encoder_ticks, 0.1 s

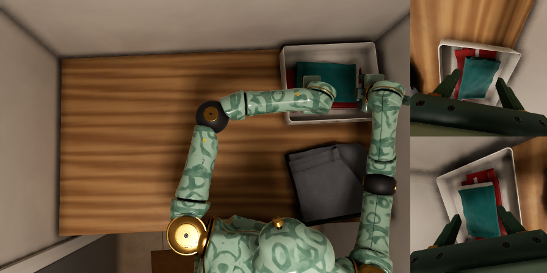R joints 74 9 -28 78 80 -143 -25, 686 -167 989, 39 -3 -92, -88 -30 -36, 74. L joints 104 10 -85 80 105 -105 30, 627 8 983, 36 -1 -93, 89 30 34, 74. Torso joints 262. Base. Camera 251 234 2025, 13 4 -99, 29 -96 0
2892,2150,1724,2941,2960,418,1767,74,3230,2165,1076,2954,3238,851,2385,74,262,0,0,2048

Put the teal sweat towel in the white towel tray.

2886,2132,1722,2992,3031,328,1879,74,3245,2249,1073,3078,3271,829,2415,74,262,0,0,2048
